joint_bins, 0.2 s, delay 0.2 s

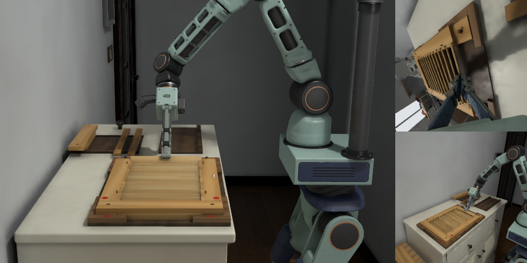R joints -8 23 -12 116 55 60 -41, 454 163 41, 0 65 -76, 0 -76 -65, 4. Torso joints 408. Base. Camera 389 1626 480, -1 -97 -25, -100 1 1

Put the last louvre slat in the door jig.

128 128 128 129 128 127 127 0 128 128 128 128
